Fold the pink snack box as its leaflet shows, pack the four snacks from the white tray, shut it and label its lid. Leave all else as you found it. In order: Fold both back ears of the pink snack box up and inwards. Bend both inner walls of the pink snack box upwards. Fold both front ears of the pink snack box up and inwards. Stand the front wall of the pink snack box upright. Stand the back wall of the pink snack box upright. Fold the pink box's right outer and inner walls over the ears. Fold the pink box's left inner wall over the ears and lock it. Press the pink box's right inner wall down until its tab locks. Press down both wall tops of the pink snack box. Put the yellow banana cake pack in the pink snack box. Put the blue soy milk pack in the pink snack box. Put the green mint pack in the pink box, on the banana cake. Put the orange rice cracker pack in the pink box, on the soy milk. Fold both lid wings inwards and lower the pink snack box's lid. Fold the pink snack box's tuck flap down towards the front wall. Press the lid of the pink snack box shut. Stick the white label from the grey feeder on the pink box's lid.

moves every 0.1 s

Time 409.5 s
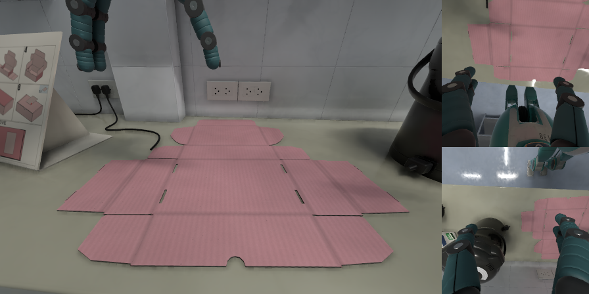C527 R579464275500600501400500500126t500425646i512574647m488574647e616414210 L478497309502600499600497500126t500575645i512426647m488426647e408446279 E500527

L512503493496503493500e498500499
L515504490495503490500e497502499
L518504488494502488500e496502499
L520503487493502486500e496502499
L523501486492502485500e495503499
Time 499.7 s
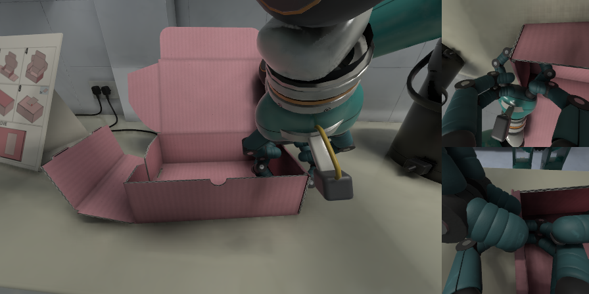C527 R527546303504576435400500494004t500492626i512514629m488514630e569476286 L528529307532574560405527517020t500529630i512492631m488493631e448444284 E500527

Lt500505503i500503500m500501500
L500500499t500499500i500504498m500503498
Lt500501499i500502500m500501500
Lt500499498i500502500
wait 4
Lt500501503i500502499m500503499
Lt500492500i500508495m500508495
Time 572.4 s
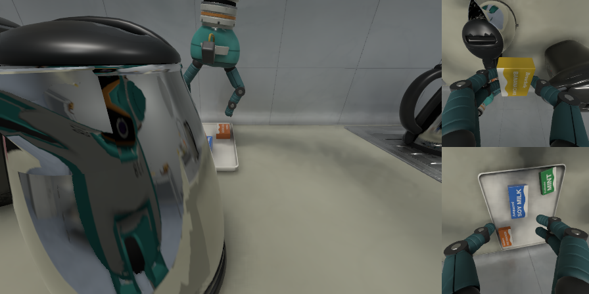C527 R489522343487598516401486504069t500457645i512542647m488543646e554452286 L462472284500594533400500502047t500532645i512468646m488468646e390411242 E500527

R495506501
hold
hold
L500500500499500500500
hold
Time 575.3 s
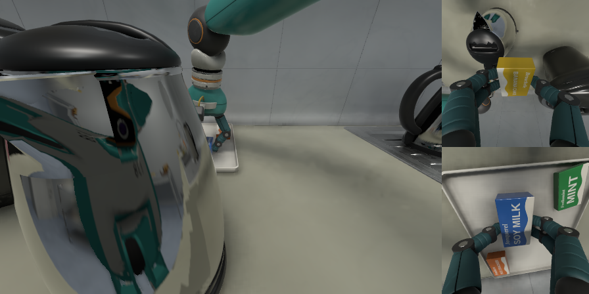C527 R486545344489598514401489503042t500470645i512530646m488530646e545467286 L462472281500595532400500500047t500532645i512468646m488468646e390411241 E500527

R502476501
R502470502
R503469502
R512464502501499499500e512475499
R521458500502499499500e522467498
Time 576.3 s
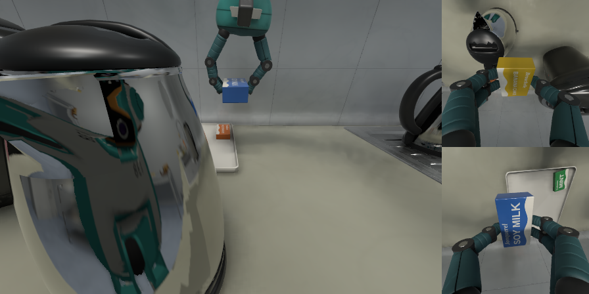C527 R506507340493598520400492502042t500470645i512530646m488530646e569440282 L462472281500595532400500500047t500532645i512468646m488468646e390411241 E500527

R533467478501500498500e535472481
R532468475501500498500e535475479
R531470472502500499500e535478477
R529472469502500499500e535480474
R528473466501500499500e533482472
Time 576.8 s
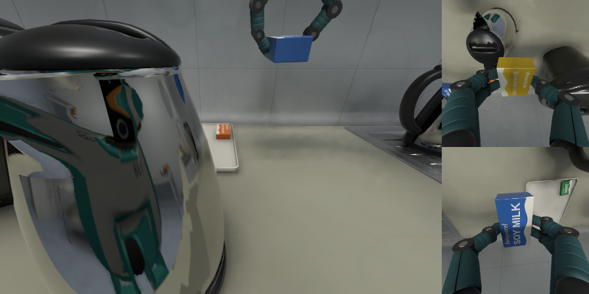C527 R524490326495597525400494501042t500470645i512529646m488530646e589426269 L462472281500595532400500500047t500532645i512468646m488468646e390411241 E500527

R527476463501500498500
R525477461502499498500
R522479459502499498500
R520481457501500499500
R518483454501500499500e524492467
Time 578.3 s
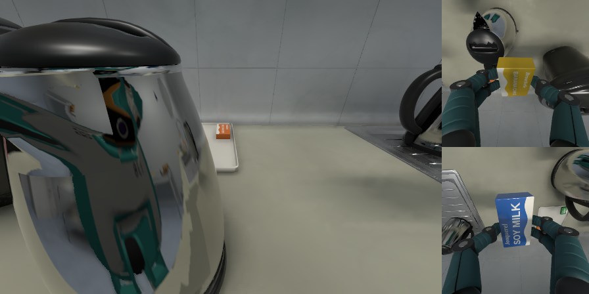C527 R544472281500595532400500500042t500470645i512529646m488530646e616419238 L462472281500595532400500500047t500532645i512468646m488468646e390411241 E500527

hold
R499500500
R499500500
hold
hold
B500501500
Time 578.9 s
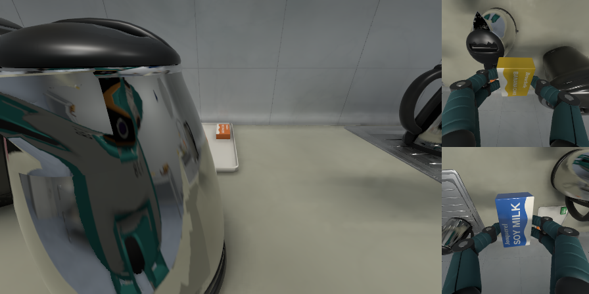C527 R544472281500595532400500500042t500470645i512529646m488530646e616419238 L462472281500595532400500500047t500532645i512468646m488468646e390411241 E500527

Lt500488498i500512497 B499504500
B498508500
B497511500
B496515500
B496519500
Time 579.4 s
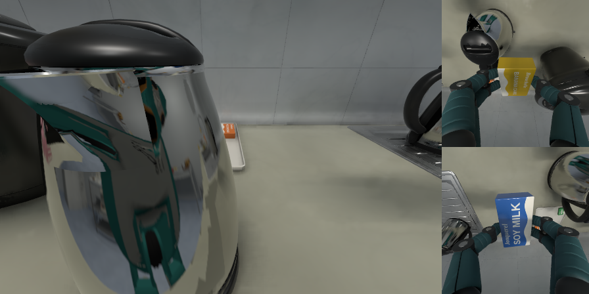C527 R544472281500595532400499500042t500470645i512529646m488530646e615419238 L462472281500595532400500500047t500533646i512469646m488469646e390411241 E500527

B495522500
B494525500
B493528499
B493530499
B492533500
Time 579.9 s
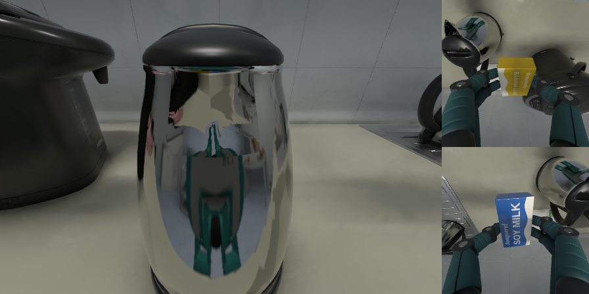C527 R544472281500595532400499500042t500470645i512529646m488530646e615419238 L462472281500595532400500500047t500533646i512469646m488469646e390411241 E500527

B492535500
B492536500
B491536500
B491537499
B491538499
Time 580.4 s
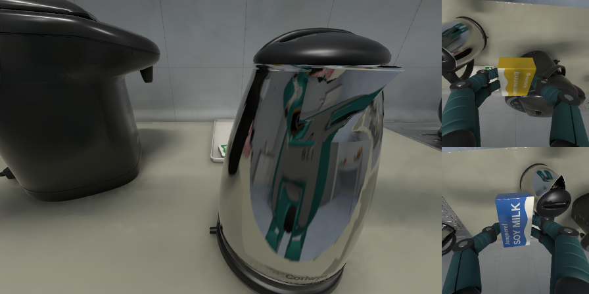C527 R544472281500595532400499500042t500470645i512529646m488530646e615419238 L462472281500595532400500500047t500533646i512469646m488469646e390411241 E500527

B491538500
B491537500
B491536500
B491535500
B492533499
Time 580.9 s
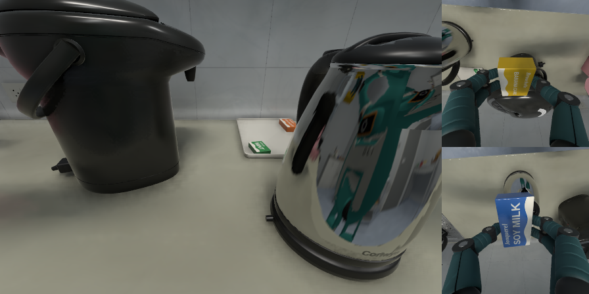C527 R544472281500595532400500500042t500470645i512529646m488530646e616419238 L462472281500595532400500500047t500533646i512469646m488469646e390411241 E500527

B493531499
B493529500
B494526500
B495523500
B495520500
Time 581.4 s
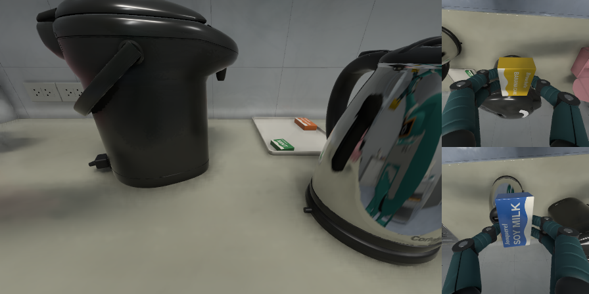C527 R544472281500595532400500500042t500470645i512529646m488530646e615419238 L462472281500595532400500500047t500533646i512469646m488469646e389411241 E500527

B496516500
B497513500
B498509500
B499505500
hold
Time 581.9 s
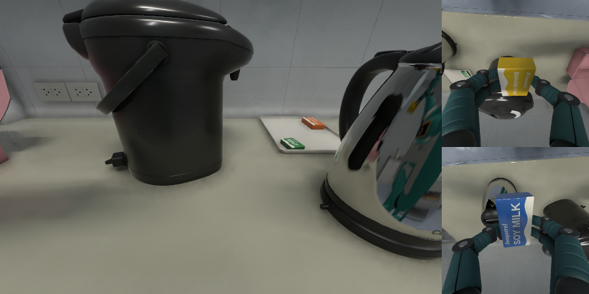C527 R544472281500595532400500500042t500470645i512529646m488530646e616419238 L462472281500595532400500500047t500533646i512469646m488469646e391411241 E500527

B500502500
B500504500
B500507501
B500510502
B501513502
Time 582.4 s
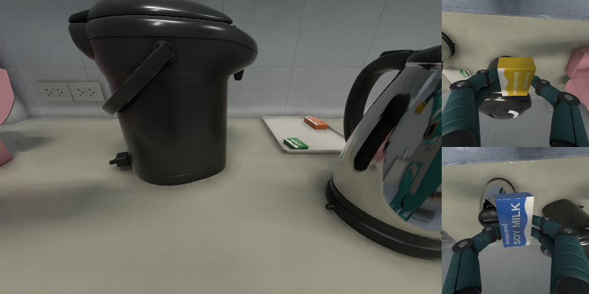C527 R544472281500595532400499500042t500470645i512529646m488530646e615419238 L462472281500595532400500500047t500533646i512469646m488469646e390411241 E500527

B501515502
B501517502
B501519503
B501521503
B501523504
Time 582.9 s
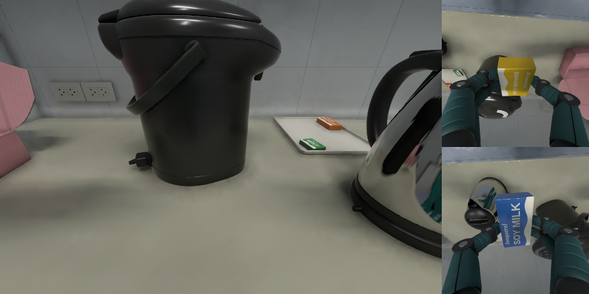C527 R544472281500595532400499500042t500470645i512529646m488530646e615419238 L462472281500595532400500500047t500533646i512469646m488469646e390411241 E500527

B501525504
B502527504
B502529504
B502531505
B501533505
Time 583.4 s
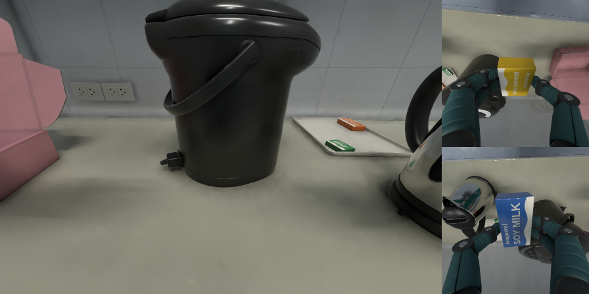C527 R544472281500595532400499500042t500470645i512529646m488530646e615419238 L462472281500595532400500500047t500533646i512469646m488469646e390411241 E500527

B501534505
B502535506
B502536506
B502537506
B502538506
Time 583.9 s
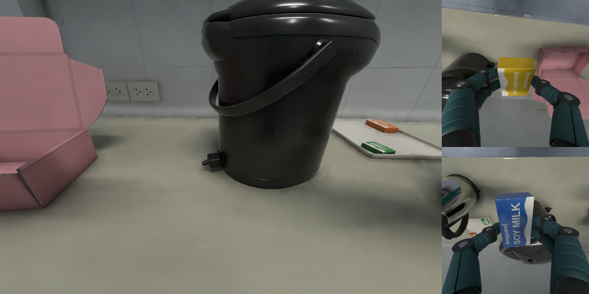C527 R544472281500595532400499500042t500470645i512529646m488530646e615419238 L462472281500595532400500500047t500533646i512469646m488469646e390411241 E500527

B502538506
B502539506
B502540506
B502540506
B502539506
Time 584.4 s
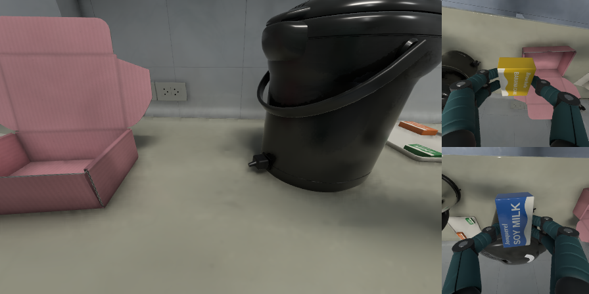C527 R544472281500595532400500500042t500470645i512529646m488530646e616419238 L462472281500595532400500500047t500533646i512469646m488469646e390411241 E500527

B502539506
B502539506
B502539506
B502538506
B502537505
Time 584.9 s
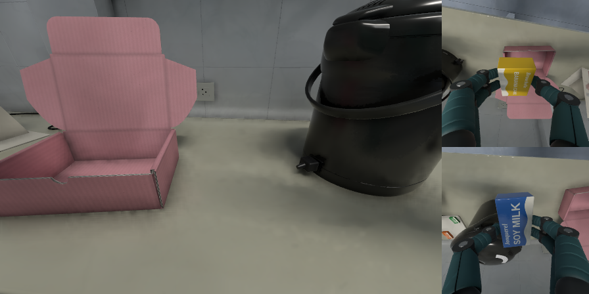C527 R544472281500595532400500500042t500470645i512529646m488530646e616419238 L462472281500595532400500500047t500533646i512469646m488469646e390411241 E500527

B502536505
B502535505
B502534506
B502532505
B502530505
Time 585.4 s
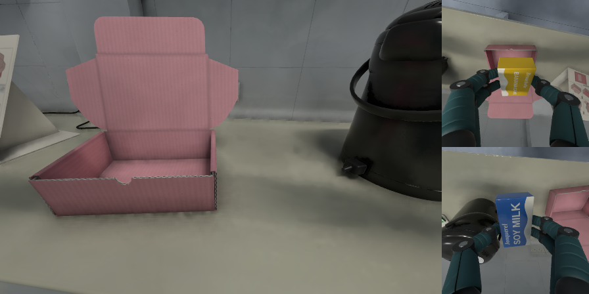C527 R544472281500595532400500500042t500470645i512529646m488530646e616419238 L462472281500595532400500500047t500533646i512469646m488469646e391411241 E500527

B501529504
B501527504
B501525504
B502524504
B502522503
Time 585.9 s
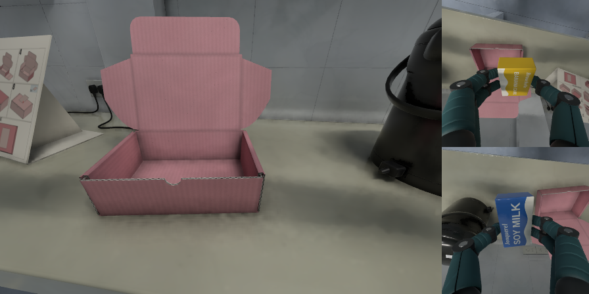C527 R544472281500595532400500500042t500470645i512529646m488530646e616419238 L462472281500595532400500500047t500533646i512469646m488469646e390411241 E500527

B501519503
B500516503
B501514502
B501512502
B500509501
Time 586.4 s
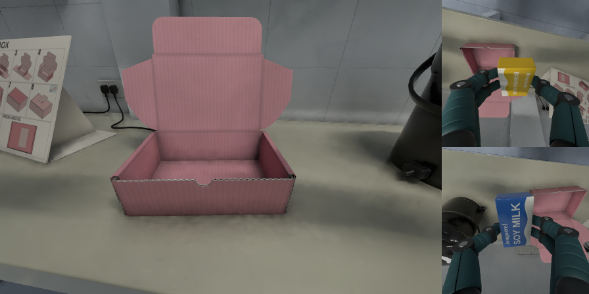C527 R544472281500595532400500500042t500470645i512529646m488530646e616419238 L462472281500595532400500500047t500533646i512469646m488469646e390411241 E500527

B500507501
B500504501
hold
hold
hold
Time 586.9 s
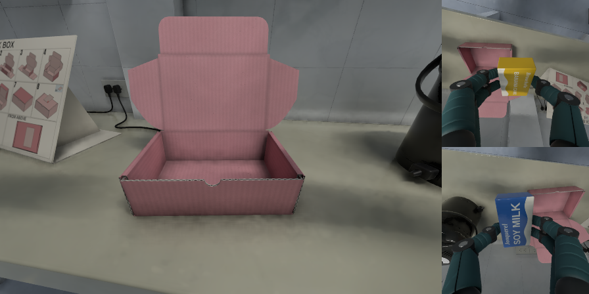C527 R544472281500595532400500500042t500470645i512529646m488530646e616419238 L462472281500595532400500500047t500533646i512469646m488469646e390411241 E500527

hold
hold
R488507509499487499500 L505508510502512500500
R477517519498474499500 L511520521502525500500
R473525525496470499500 L512528527501529500500
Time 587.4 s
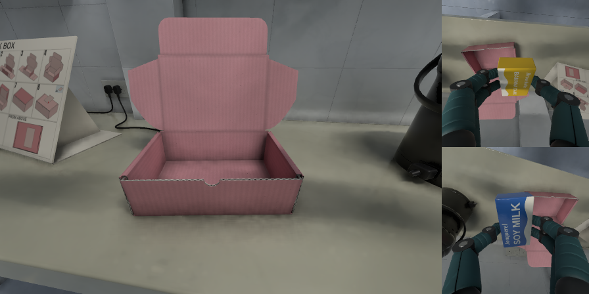C527 R539476285495595529402500481042t500470645i512529646m488530646e613420243 L464476286505594533402499518047t500533646i512469646m488469646e390414245 E500527

R473527526496470499500 L511529528502529499500
R474527524497470499500e481510531 L512528526502529499500e499518517
R474527523497470499500 L512528524502528500500e502517518
R475528523496470499500 L512529524502528500500e504519520
R476530524496470498500 L512531525501529499500e503522521
